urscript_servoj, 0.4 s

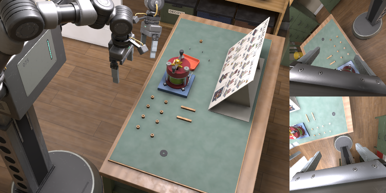R joints 153 -13 -131 86 -29 63 -157, 454 55 458, 0 0 -100, 0 -100 0, 110. L joints 112 69 -96 120 -68 28 10, 445 318 309, 8 -53 -85, -63 63 -45, 110. Torso joints 846. Base. Camera 868 -813 1418, -23 61 -76, 93 37 2
servoj([2.6666, -0.2250, -2.2806, 1.5090, -0.5058, 1.1037, -2.7385]) # right
rq_move(0) # right
servoj([1.9527, 1.2128, -1.6801, 2.0868, -1.1895, 0.4954, 0.1803]) # left
rq_move(0) # left
set_torso([0.846])
set_base([0.000, 0.000, 0.0000])

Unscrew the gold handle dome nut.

servoj([2.6657, -0.2248, -2.2799, 1.5100, -0.5057, 1.1019, -2.7376]) # right
servoj([2.2079, 1.0420, -1.9612, 2.0678, -1.2625, 0.5107, -0.0345]) # left
set_base([0.000, 0.000, -0.0003])
